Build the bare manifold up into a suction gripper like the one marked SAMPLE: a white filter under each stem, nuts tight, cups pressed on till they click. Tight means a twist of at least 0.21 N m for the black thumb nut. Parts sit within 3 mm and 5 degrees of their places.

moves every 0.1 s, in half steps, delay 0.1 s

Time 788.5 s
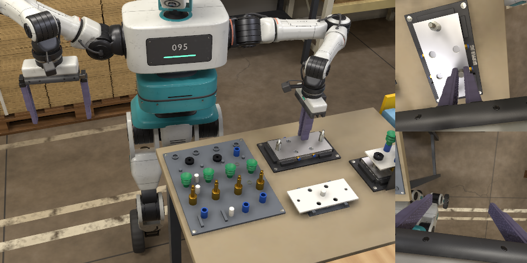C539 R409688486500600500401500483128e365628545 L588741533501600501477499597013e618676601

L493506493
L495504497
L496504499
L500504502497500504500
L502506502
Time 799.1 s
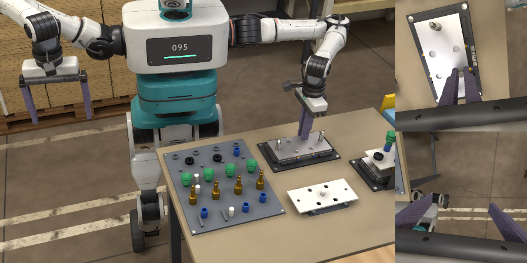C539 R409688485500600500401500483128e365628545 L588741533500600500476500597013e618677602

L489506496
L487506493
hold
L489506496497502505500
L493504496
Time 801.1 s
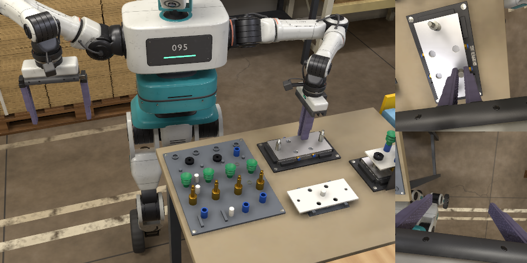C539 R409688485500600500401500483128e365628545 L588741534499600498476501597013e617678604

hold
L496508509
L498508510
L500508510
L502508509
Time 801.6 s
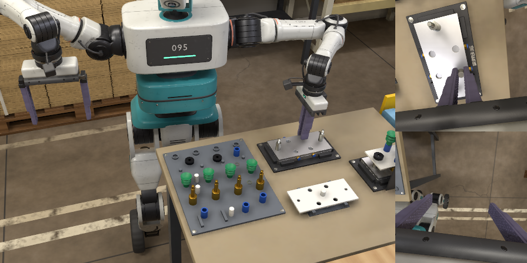C539 R409688485500600500401500483128e365628546 L588741534498600498476502597013e617679605

L504508509
L506508509
L507508507
L507508505
L507508504
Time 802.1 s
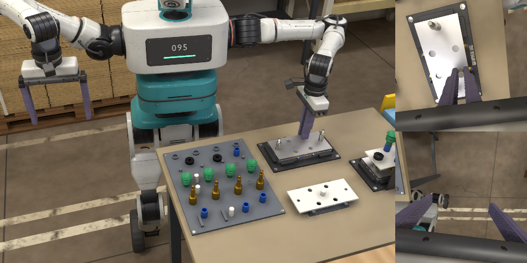C539 R409688485500600500401500483128e365628546 L588741534497600498476501597013e617679606

L506508501
L507508497
hold
L505508495
L505508493
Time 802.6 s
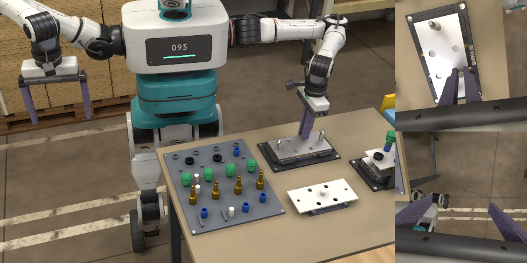C539 R409688485500600500401500483128e365628545 L588741534497600500476500597013e617678605

L504506491
L502506490
L500506490
L498506491
L495506493
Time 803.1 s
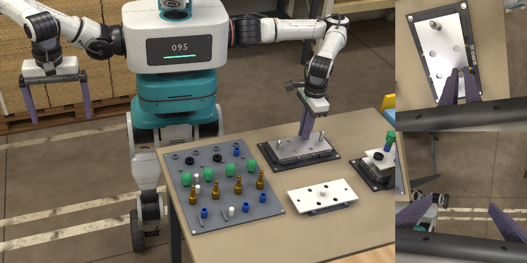C539 R409688486500600500401500483128e365628545 L588741534498600501476499597013e618677603

L493504493
L491504494
L491504496
L490504498
L490506500
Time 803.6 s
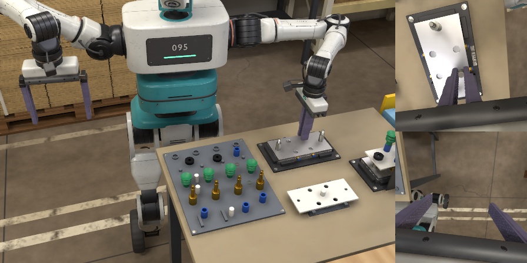C539 R409688485500600500401500483128e365628545 L588741533499600500476500597013e618677602

L489504502
L489504504
L488506508
L490506510
L490506510
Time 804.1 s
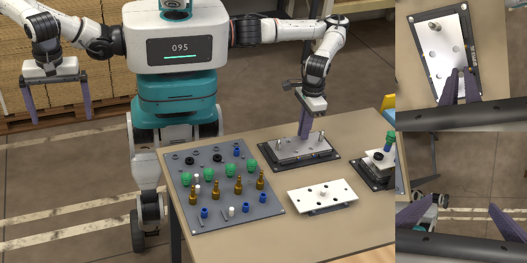C539 R409688485500600500401500483128e365628545 L588741534500600498476502597013e617678604

L493506507
L495506505
L497506504
L499508504
L500508502
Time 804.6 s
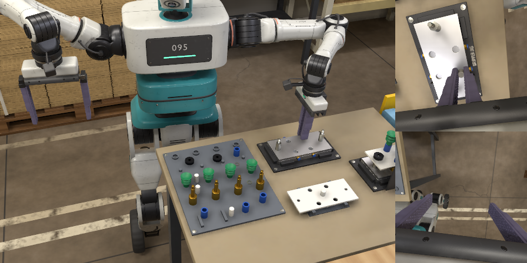C539 R409688485500600500401500483128e365628546 L588741534498600498476501597013e617678604

L502508502
L501506504
hold
L503508505
L503508507
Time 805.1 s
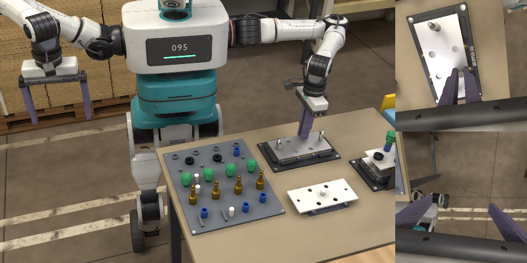C539 R409688485500600500401500483128e365628546 L588741534497600498476501597013e617678605

L505508507
L507508505
hold
L509508506
hold
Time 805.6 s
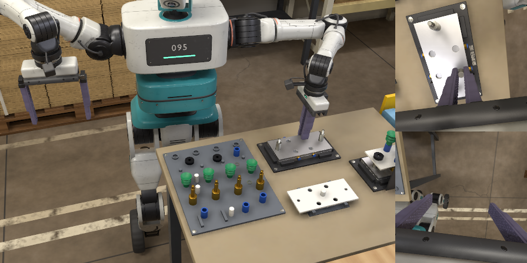C539 R409688485500600500401500483128e365628546 L588741534497600498477501597013e617679605

L509508504
L512508502
L512508500
L511508498
L509508498
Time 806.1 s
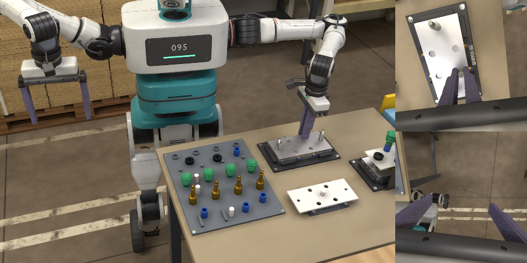C539 R409688485500600500401500483128e365628546 L588741534496600499477500597013e617679605

L504508499
L500508498
L498506498
L496506499
L496506499500498500500
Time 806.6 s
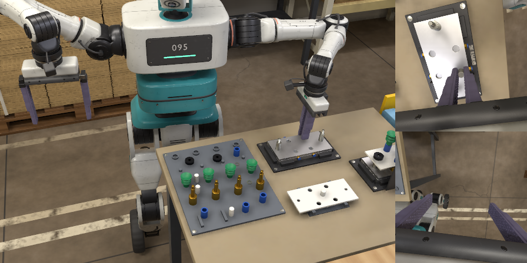C539 R409688485500600500401500483128e365628545 L588741534498600500476500597013e617678604

L496506501
hold
L498506500
hold
L498506498
L499506496
